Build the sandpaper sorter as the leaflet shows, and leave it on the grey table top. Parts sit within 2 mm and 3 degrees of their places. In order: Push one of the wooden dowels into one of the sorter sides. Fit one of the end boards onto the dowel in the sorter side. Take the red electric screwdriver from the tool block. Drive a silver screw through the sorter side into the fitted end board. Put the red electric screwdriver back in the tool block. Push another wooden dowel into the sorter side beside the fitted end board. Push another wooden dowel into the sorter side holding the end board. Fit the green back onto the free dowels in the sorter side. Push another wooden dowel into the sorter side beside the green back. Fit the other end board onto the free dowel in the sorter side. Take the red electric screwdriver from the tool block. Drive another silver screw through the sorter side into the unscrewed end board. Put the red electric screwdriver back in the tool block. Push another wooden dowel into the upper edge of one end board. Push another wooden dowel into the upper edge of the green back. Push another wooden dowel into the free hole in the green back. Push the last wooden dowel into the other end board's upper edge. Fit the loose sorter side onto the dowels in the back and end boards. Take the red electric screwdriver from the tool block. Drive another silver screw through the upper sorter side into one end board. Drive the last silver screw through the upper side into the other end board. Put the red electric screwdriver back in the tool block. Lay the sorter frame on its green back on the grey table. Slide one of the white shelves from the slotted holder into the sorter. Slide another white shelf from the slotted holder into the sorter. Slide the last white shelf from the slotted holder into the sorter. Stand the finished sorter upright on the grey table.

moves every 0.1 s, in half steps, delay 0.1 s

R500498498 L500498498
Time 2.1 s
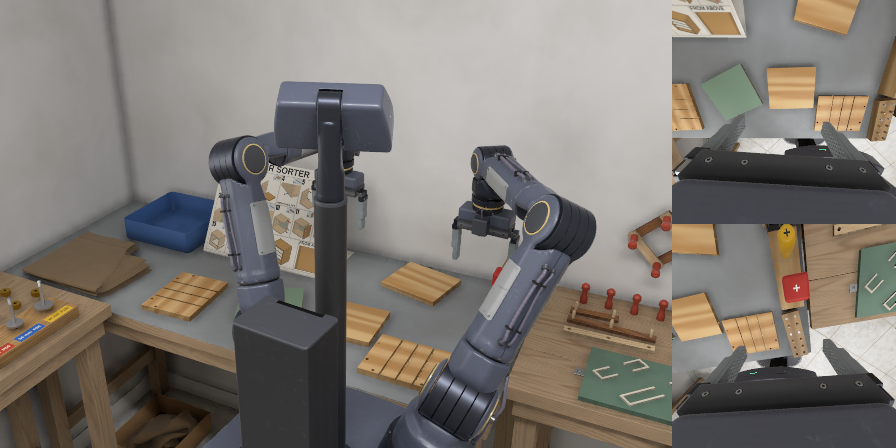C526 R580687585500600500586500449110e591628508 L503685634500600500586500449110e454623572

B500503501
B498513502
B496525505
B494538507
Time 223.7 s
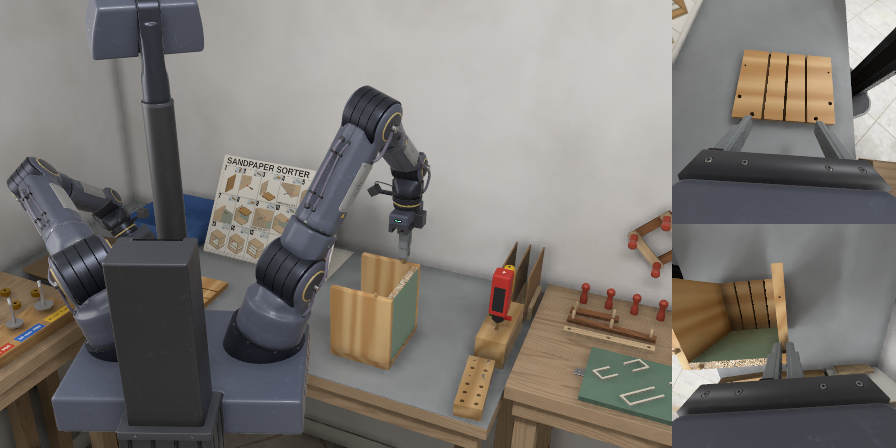C526 R542706628500600500543500590006e518600570 L379742671556579475460500408090e330654621

hold
hold
R500512498
R500522496
R500520496
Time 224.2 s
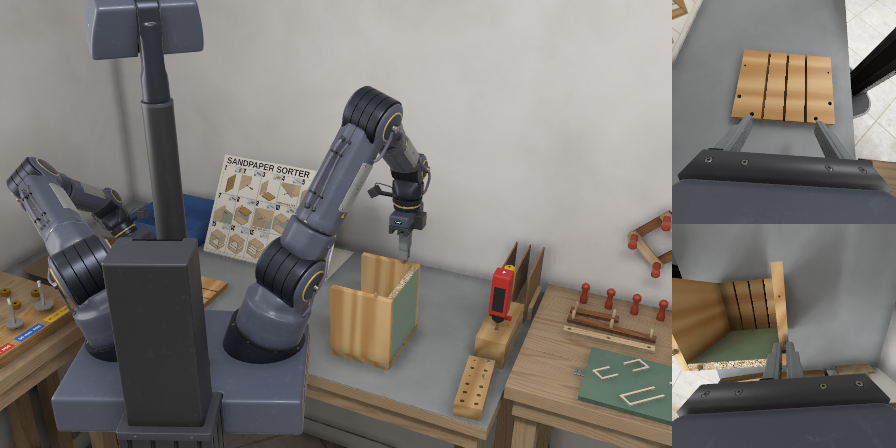C526 R542707628500600500543500590006e519600571 L379742671557579475460500408090e330654621

R500514496
R500506496
R500500496500500500512
hold
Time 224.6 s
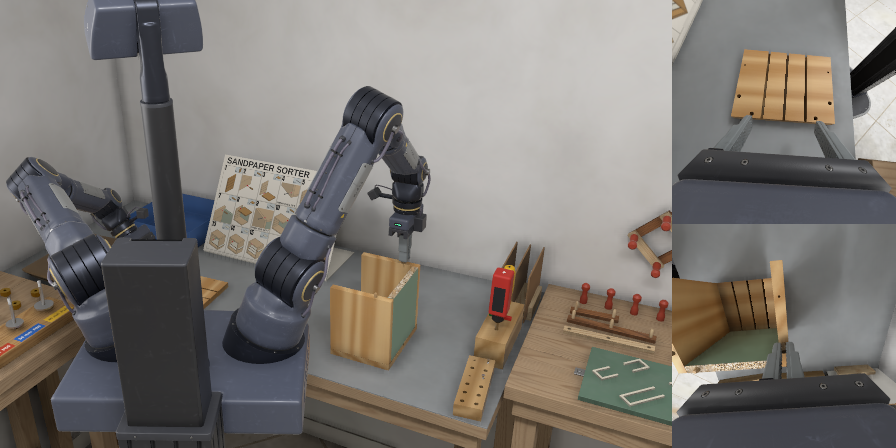C526 R542707628500600500543500590006e518600571 L379742671557579475460500408090e330654621

hold
hold
hold
R500498500
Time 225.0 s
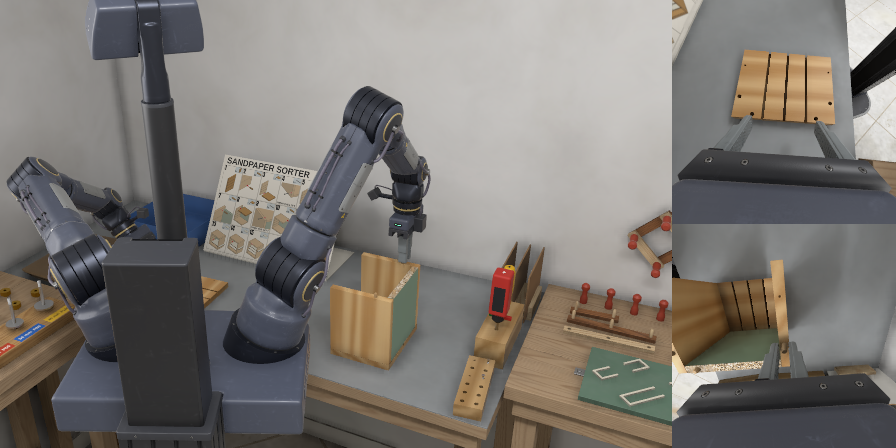C526 R542707628500600500543500590018e518600571 L379742671556579475460500408090e330654621

R500494500
R500482498
R497470494
R493478487
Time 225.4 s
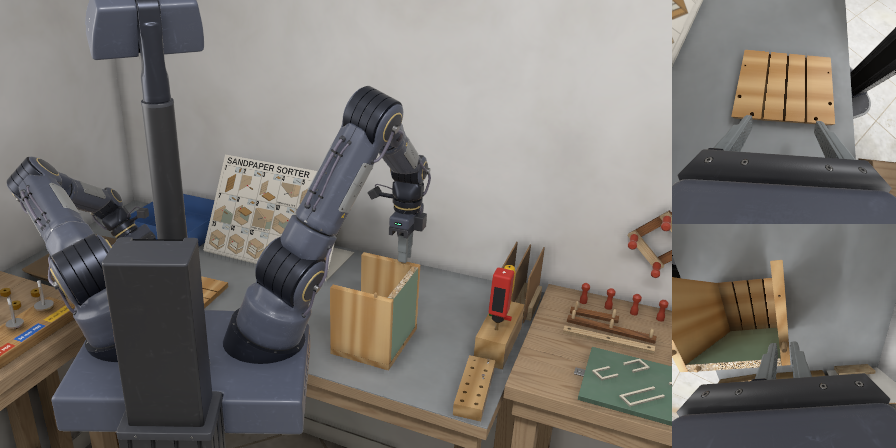C526 R542705628500600500543500590018e517599569 L379742671556579475460500408090e330654621

R488492481
R491510485
R497520492
R500526496
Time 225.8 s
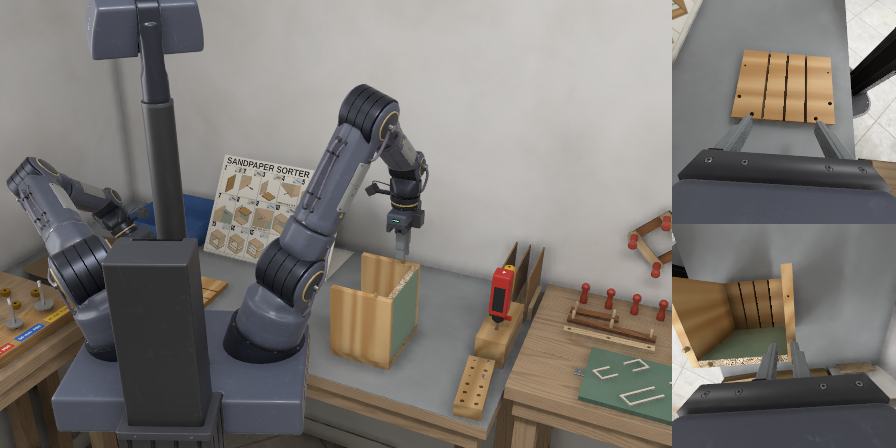C526 R541704625500600500543500590018e516598567 L379742671557579475460500408090e330654621

R502534496
R502542498
R502546496
R500542496 L504498500
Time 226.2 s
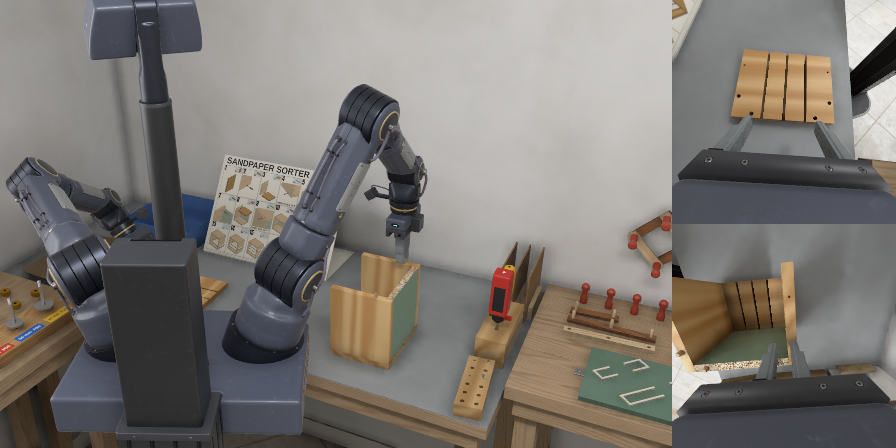C526 R541707625501600502543498590017e517599568 L378742671557579475460500408090e330654622

hold
hold
hold
R500514496
R498492496
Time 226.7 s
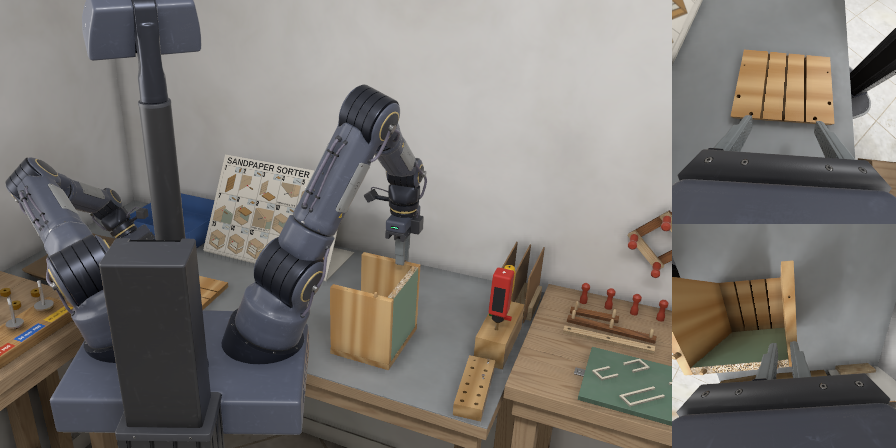C526 R541707625501600502543498590018e517599568 L379742671557579475460500408090e330654622

R480466502496506502500
R456448508498514500508
R421464515500524500500
R392494523500532500500
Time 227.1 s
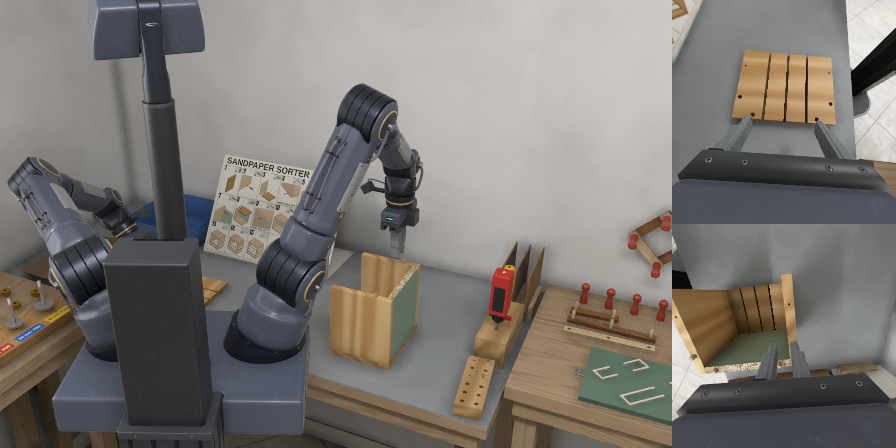C526 R531700627500600500552500586018e514597565 L379742671556579475460500408090e330654621

R380514526500538500500
R378522526500542502500
R382526526500546502500
R378532526500550502500
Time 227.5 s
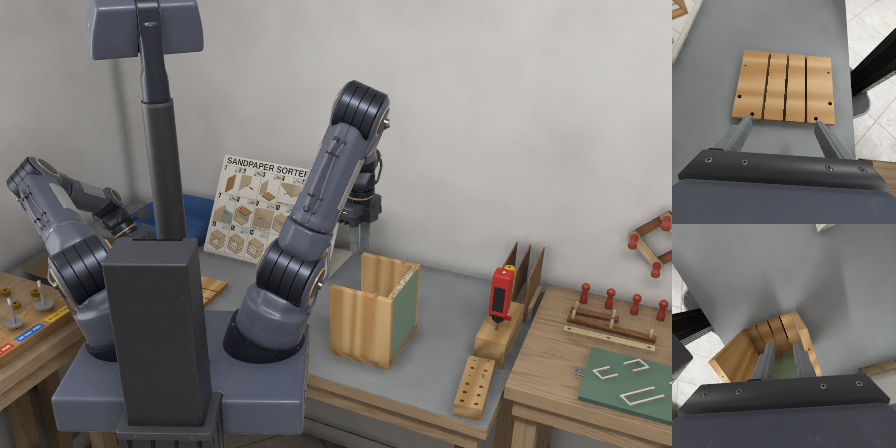C526 R509703633500600500572500570026e511597572 L379742671556579475460500408090e330654621

R382536526500552500500
R382536526500554500500
R384536526500552502500
R386538526500552502500
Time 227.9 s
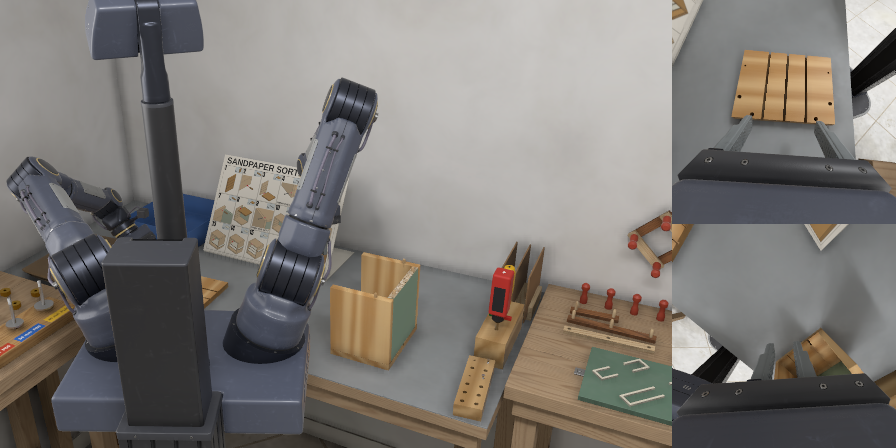C526 R483711639501600500593500538026e504600588 L379742671556579475460500408090e330654621

R386540526500552500500
R388542526500552500500
R384544526502550502500
R388546526502548502500e413536560
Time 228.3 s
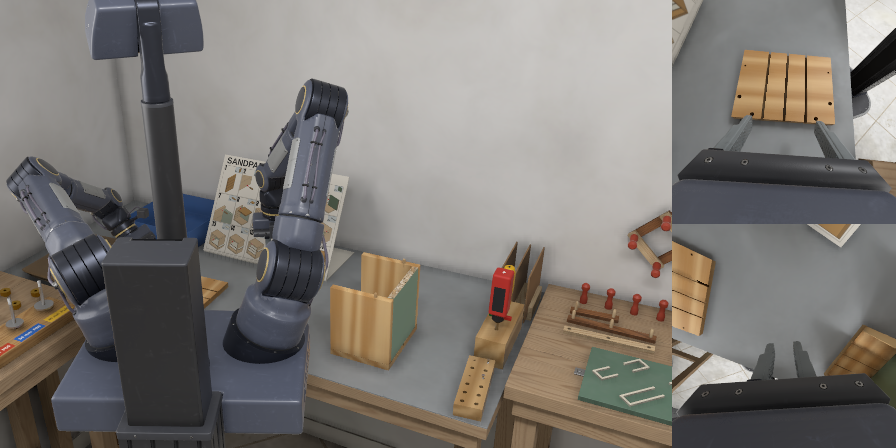C526 R455721646500600499600500496026e487605603 L379742671556579475460500408090e330654621

R388548524500544500500e408544556
R390550525500540500500
R400554523502536502500
R413558517502530502500
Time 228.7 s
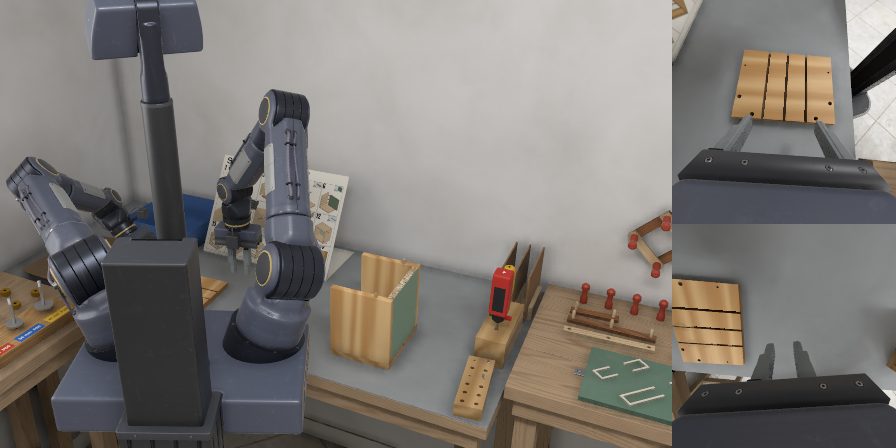C526 R433731650500600499595499470026e466615613 L379742671557579475460500408090e330654621

R449554510502516500500
R480548504500506500500
R500526500500502502500
R504508500
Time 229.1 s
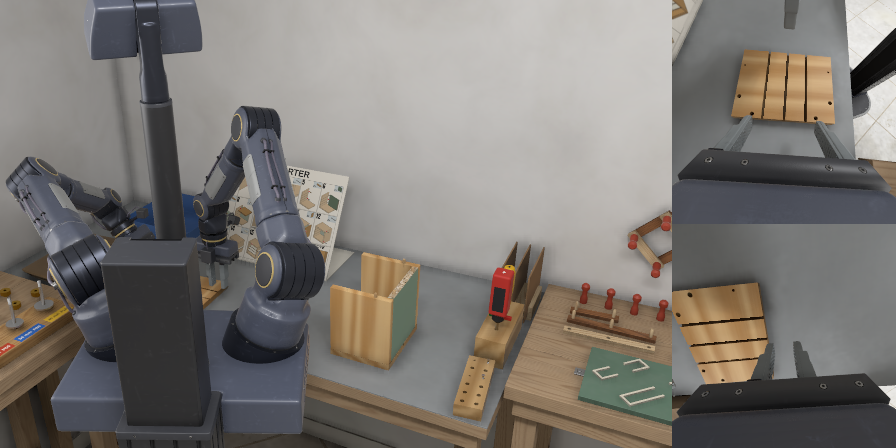C526 R423742653501600499591499459026e458623617 L379742671557579475460500408090e330654621

hold
hold
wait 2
R504498498
hold
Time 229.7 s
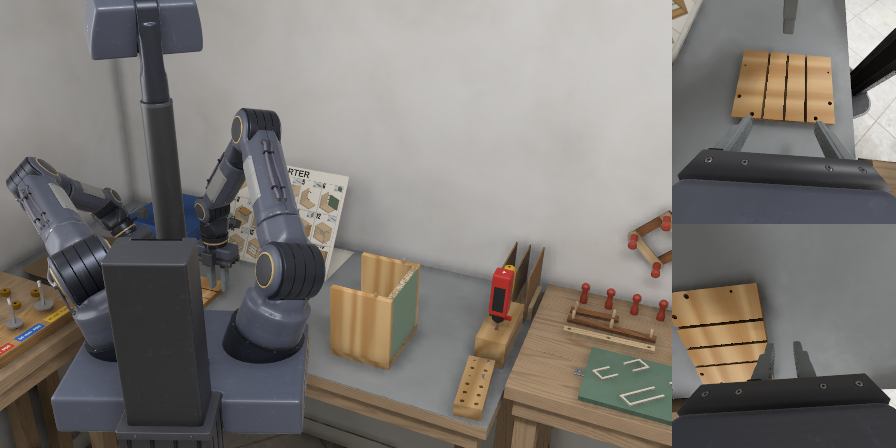C526 R424742653500600499591500459026e458622617 L379742671557579475460500408090e330654621

R504500498
hold
hold
hold
R498504496 L504506496
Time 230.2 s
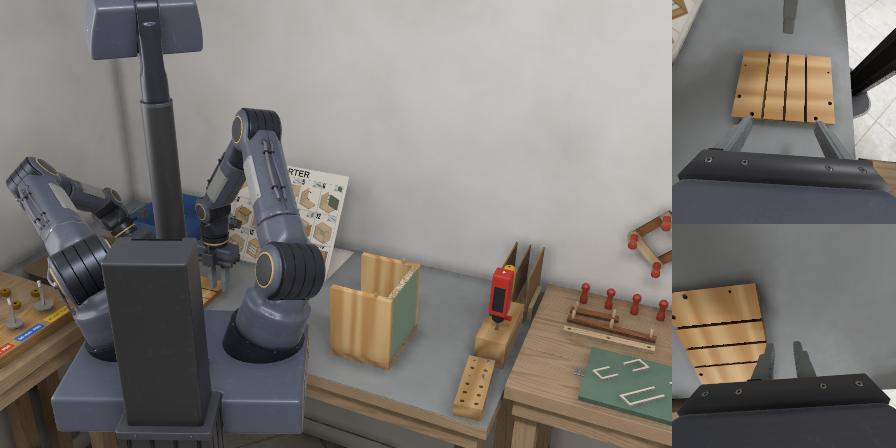C526 R424742653500600499591500459026e458622617 L379742671557579475460500408090e330654621

R493514493 L504516496
R494528495 L504530496
R498540498 L502540498
R502544498 L502540498
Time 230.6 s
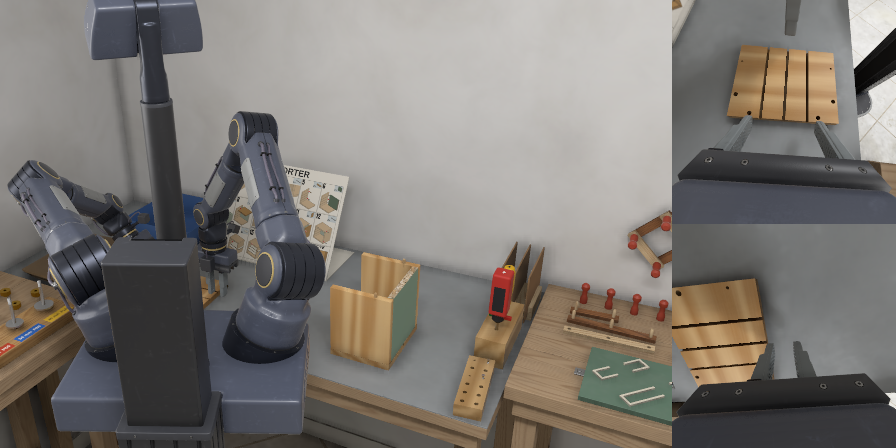C526 R423750652500600499591500459026e455626619 L379750671557579475460500408090e330658623

R502538498 L502536498
R496522500 L506520496
R490508503 L508506495
R486498505 L508498495
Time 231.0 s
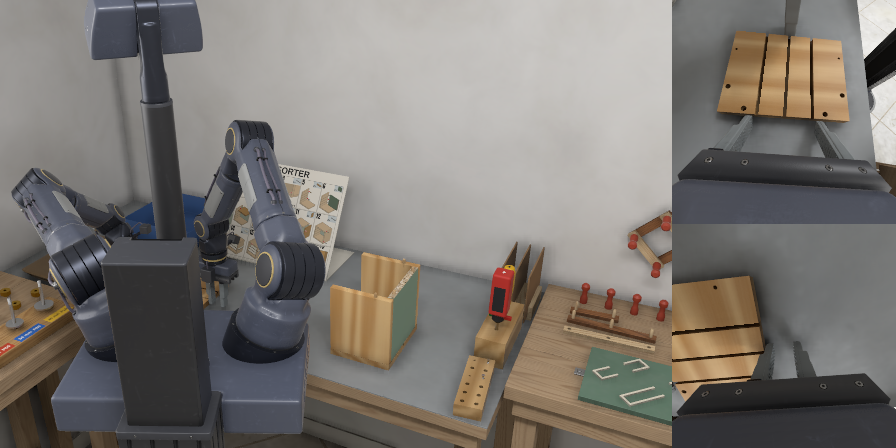C526 R422754652500600499591500459026e453630621 L380754671557579475460500408090e331661623

R486496503
R488490503 L502498498
R490482503
R492468503 L504500498
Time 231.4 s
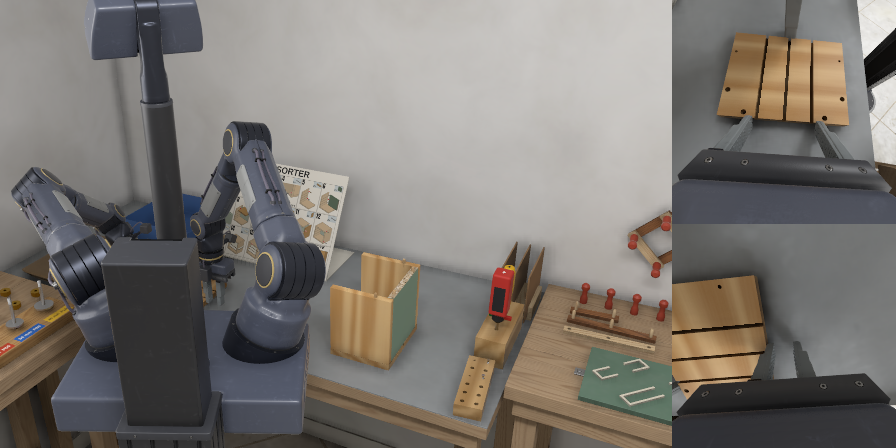C526 R420752653501600499591499459025e452630621 L379753671556579475460500408090e331661623

R490456505 L504502498
R485444507 L502502498
R479440508
R473436512 L504502498
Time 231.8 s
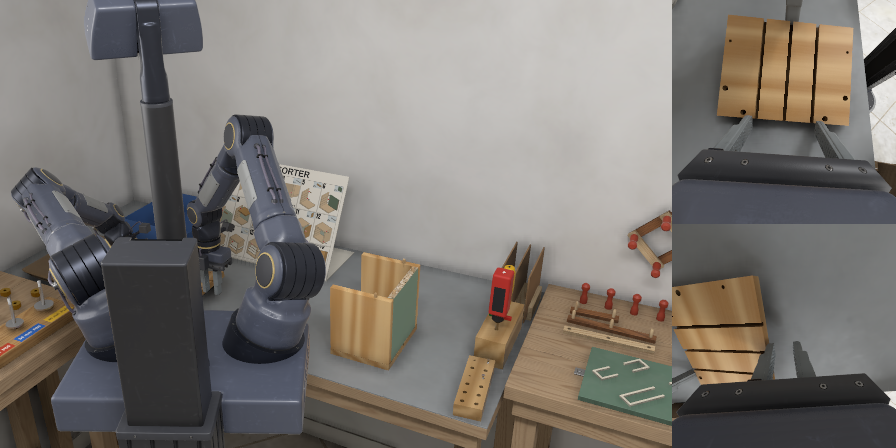C526 R418742654501600499591499459025e454625617 L379753671556579476460500408090e331661623

R467438513
R459440518 L506500496
R453442518 L506500496
R450450520 L506500496
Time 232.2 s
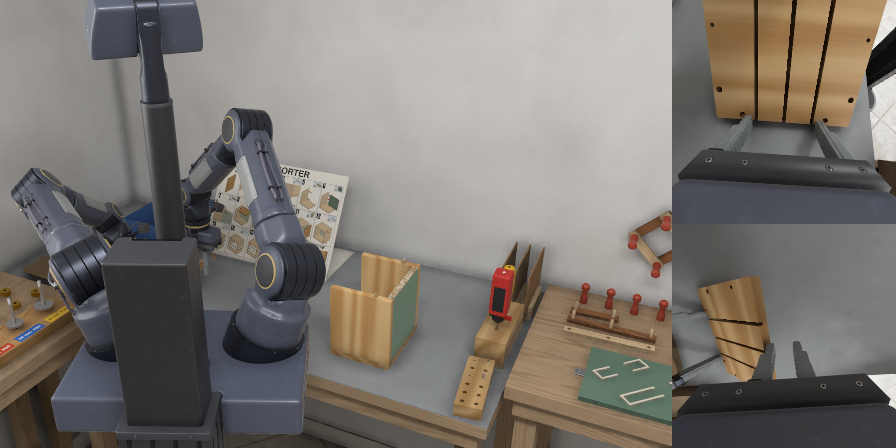C526 R409728658501600499591499459025e453621614 L378753672556579476460500408090e330661623

R448458523e482512504 L506500496
R442464525e476522506 L506500496
R442472525 L504500498
R448482523 L498500500
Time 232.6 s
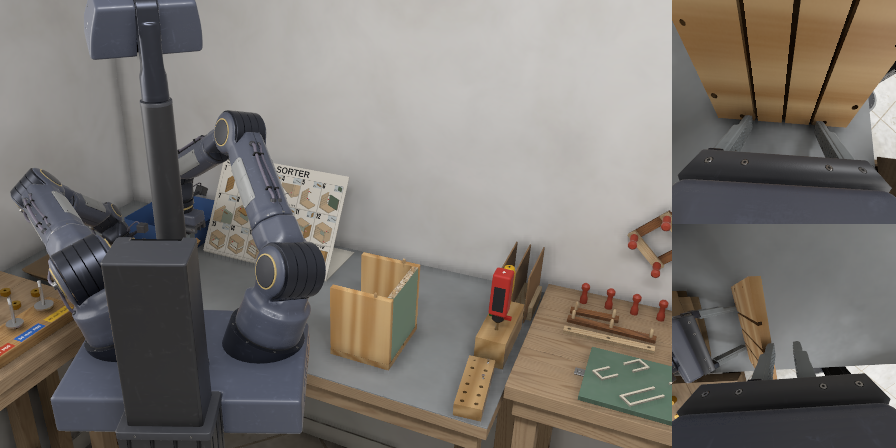C526 R399721662500600499591500459025e448624615 L377753672556579476460500408090e330661623

R457490518 L492498503
R477498510
R494504503 L496498500
L500498498
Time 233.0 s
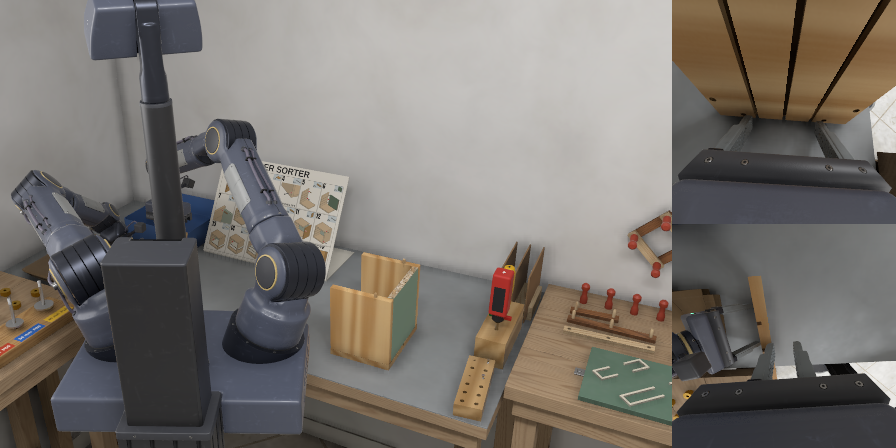C526 R392719665500600500591500459026e444628615 L375753673557579475460500408090e330663623

hold
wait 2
L504498498
L504498500
hold
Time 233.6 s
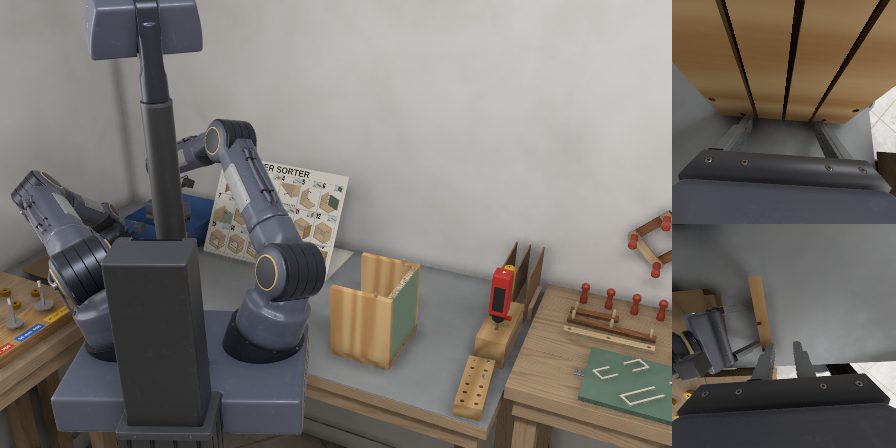C526 R392719665499600500591500459026e444628615 L375753673557579475460500408090e330663623

hold
L502498498
hold
R492504503 L496486500
R473502512 L486464505
R465502515 L475442508498496504500
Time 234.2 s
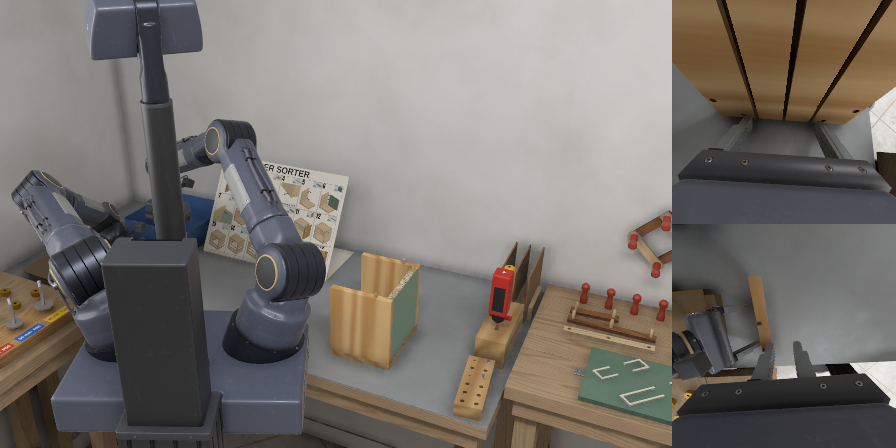C526 R389718666499600500591501459026e442630616 L374750673557579475460500408090e330661623

R469504513 L464430505495490508500
R481506508 L452416504489478517460
R494506503 L440406503484464527460
R504500500 L434398502483452534460
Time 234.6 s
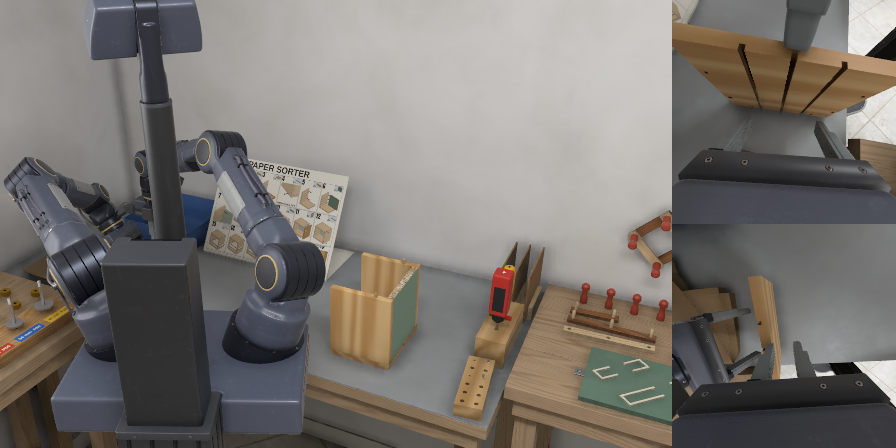C526 R384718669499600500591501459026e438635616 L365736675552583477472492404090e330646618

R506488497 L434396500483446536500
R515476491 L434392500483440538460
R536468475 L438390497483434540460
R561474457 L471404490487428539500
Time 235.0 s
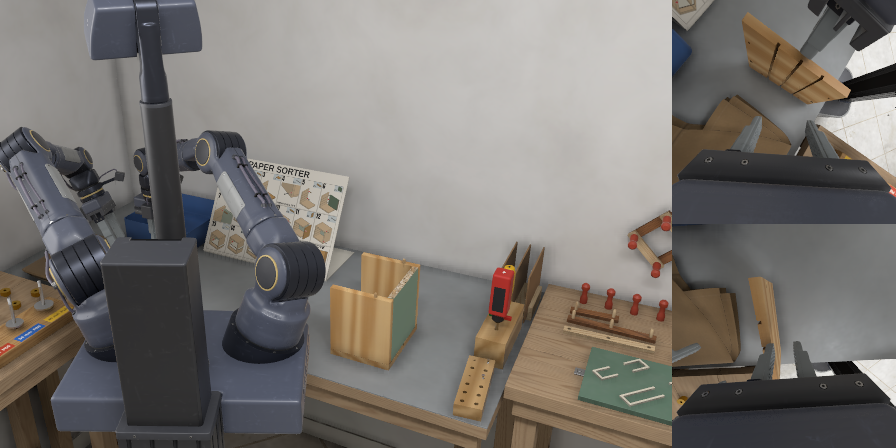C526 R387714667500600499591500459026e441630615 L349711675534593486524477406041e334627610

R581488443 L525432482491426541500
R591502436 L571476482495428537500
R593510436 L597516488499430532500
R581514443 L608542491502436528500
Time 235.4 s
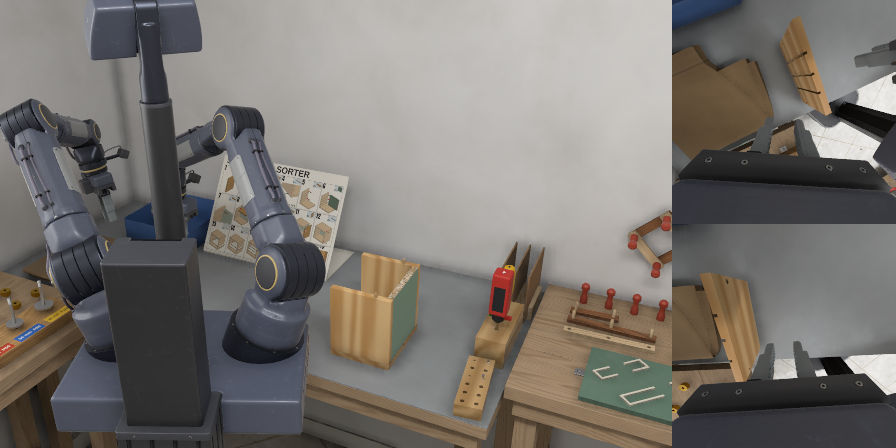C526 R403713656500600500591500459026e454614608 L357703672515599494569485429030e347612604

R561512457 L610550493506444524500
R538506473 L588548495505460516500
R517502487 L552544498503476508500
L520532498
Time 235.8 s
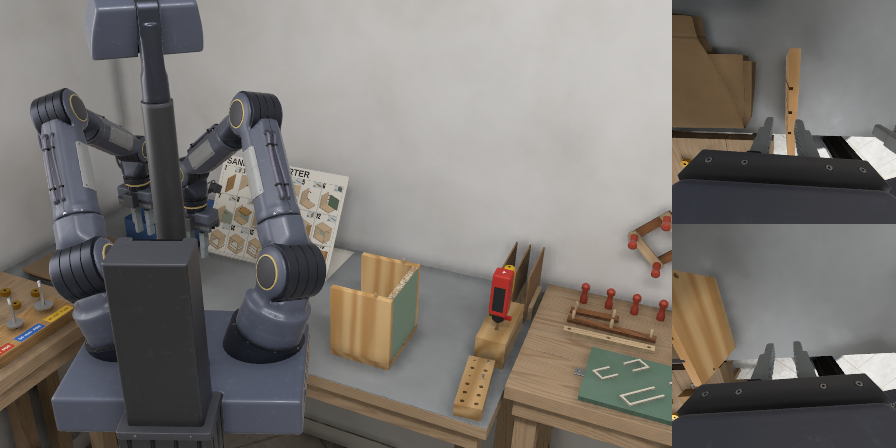C526 R414716648500600500591500459026e460610605 L378714672500600500591500459030e360611609

L506514497
L502502498500500500500
L502498498
hold
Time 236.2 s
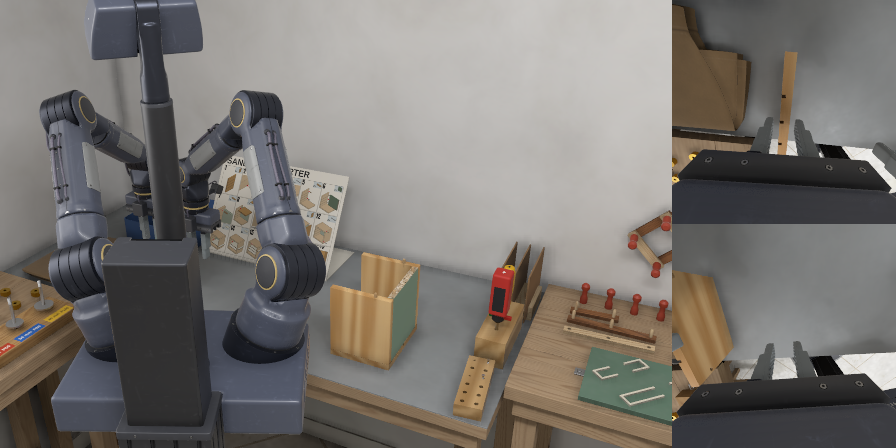C526 R414716648500600499591500459026e460610605 L379716672500600500592500460030e360612610

hold
hold
hold
L502526498
L502554498502500502500
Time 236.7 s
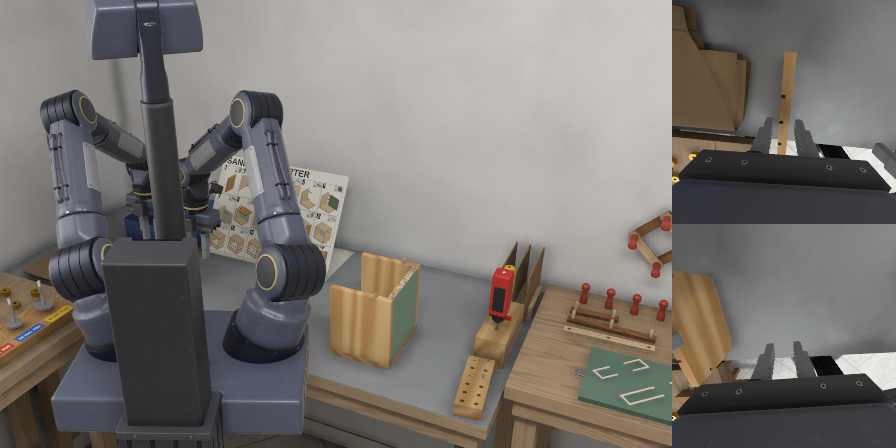C526 R414716648500600499591500459026e460610605 L379719672500600500591500460030e360613611

L500570496
L502574496
L502564496
L502550496500498500500
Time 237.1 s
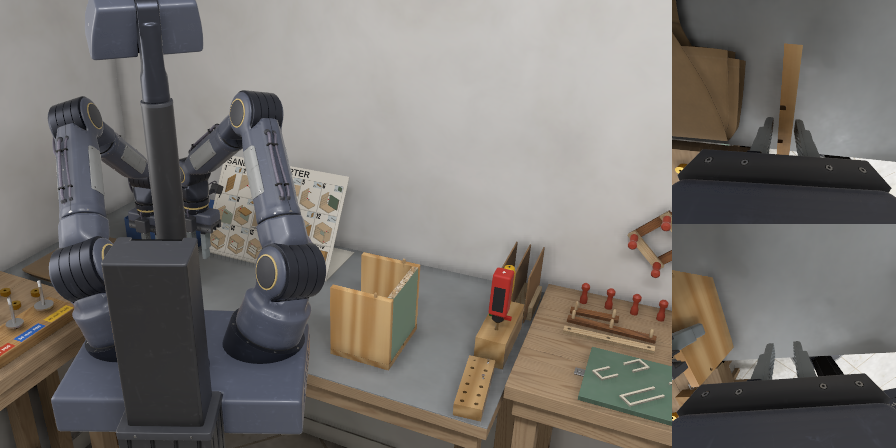C526 R414716648500600499591500459026e460610605 L379734671500600500591500460030e362619618

L500534498
L500526498
L502512498
L502502498
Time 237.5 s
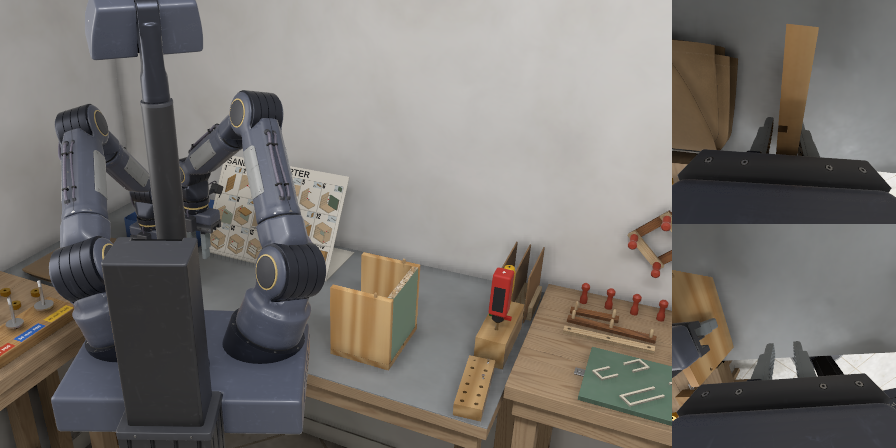C526 R414716648500600499591500459026e460610605 L379739671500600500592500460030e363623621

L502502498500500500470
hold
hold
hold
hold
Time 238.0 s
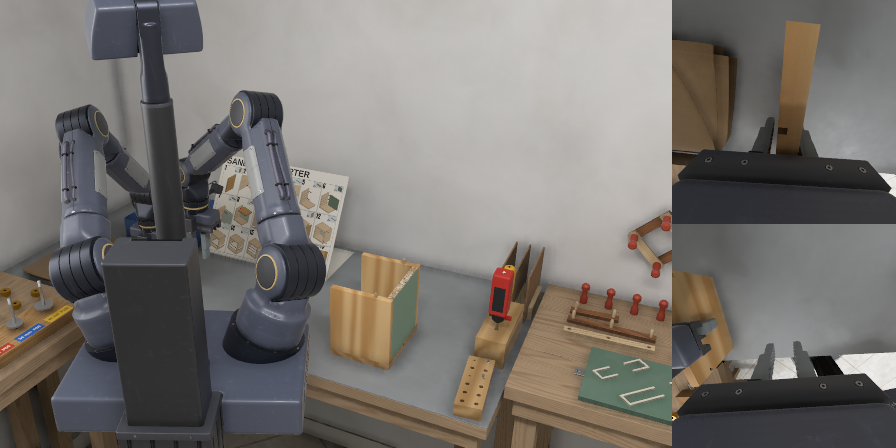C526 R414716648500600499591500459026e460610606 L379739671500600500592500460015e362623621

hold
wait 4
L502484498
L502470498
L502460500
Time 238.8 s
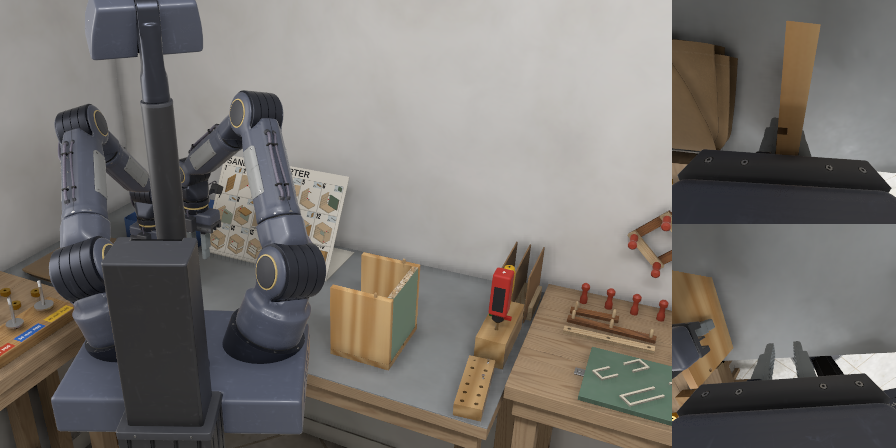C526 R414716648500600499591500459026e460610606 L379737671500600500592500460015e362621619

L502464498
L502476498
hold
hold
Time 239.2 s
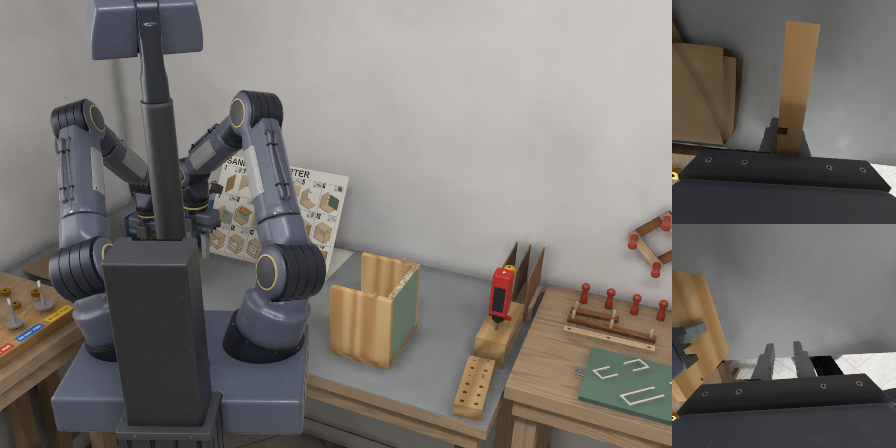C526 R414716648500600499591500459026e460610605 L379732671500600500592500460015e362619617

B500499500
B496491500
B490478500
B484464500
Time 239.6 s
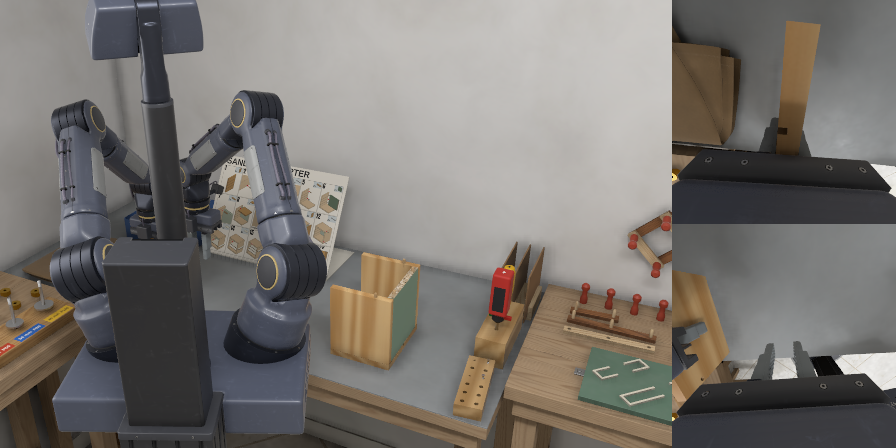C526 R417716647500600499591499459026e464610603 L382733670500600500592500461015e366619615

B481457500
B481458500
B486468500
B492482500
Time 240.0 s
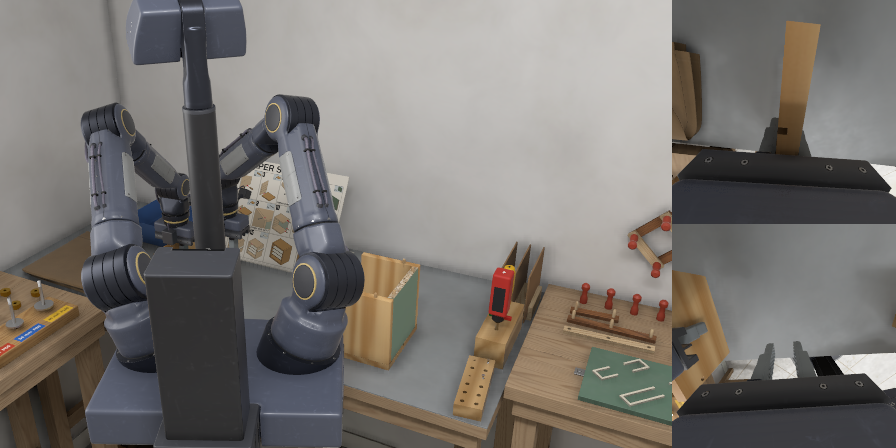C526 R436716638500600500591500459026e481610596 L401732661499600500592501460015e383619608

hold
hold
hold
hold
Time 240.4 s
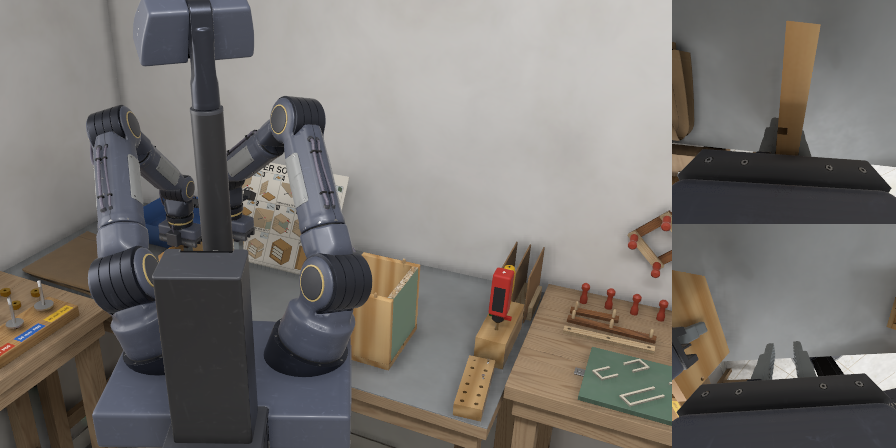C526 R436716638500600499591500459026e482610595 L401733661500600500592500460015e384619607

hold
hold
hold
L502492502
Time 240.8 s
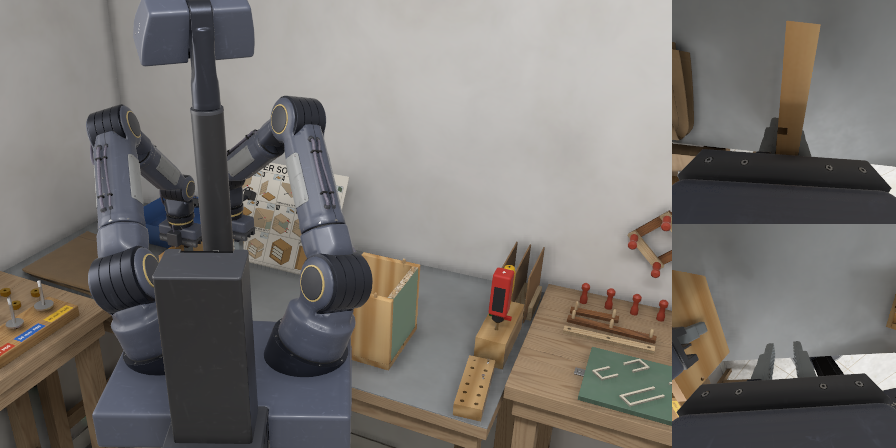C526 R436716638500600499591500459026e482610595 L401732661500600500592500460015e384619607

L512468519497500492500
L527440538493500485500
L552424542490500479500
R503494494500498500474 L581420533488500475500
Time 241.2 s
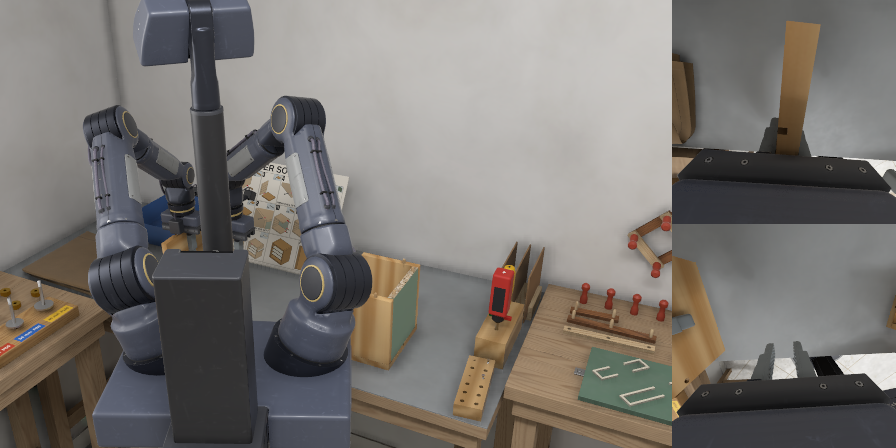C526 R436716638500600499591500459026e482610595 L407722667509599495591489461015e382620608

R508470471500492500500 L604428515487502471500
R516442448500484500500 L616440500487502469500
R534422429500474500500 L623450485485500465500
R555418419500466500500 L627458477483500463500
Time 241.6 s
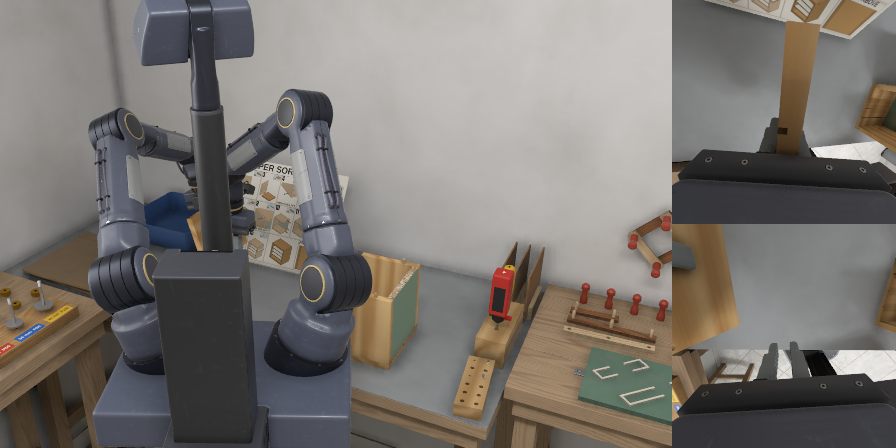C526 R440705629500600500595500470002e489602587 L430709669532594485586465462015e385623610

R571422420500460500500 L628464469483500461500
R584430427498458500500 L623470463483500461500
R598434429498454500500 L625474459482500459500
R605442435500454500500 L625476455482500459500
